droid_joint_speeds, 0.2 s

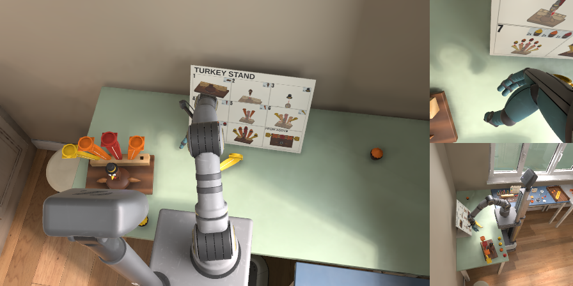R joints -12 48 -2 91 18 56 47, 434 151 90, -59 57 -57, 34 -46 -82, 44, tips 13 11 105, 17 68 105, 3 68 105. Torso joints 587. Base. Camera -199 -60 1474, 43 8 -90, 13 -99 -2

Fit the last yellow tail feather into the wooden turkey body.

[-0.23, -0.04, -0.26, 0.08, -0.03, 0.00, 0.70, 0.44, 0.000, 0.000, 0.000, 0.000, 0.000, 0.000, 0.000, 0.000, 0.000, 0.000, 0.000, 0.000, 0.00]
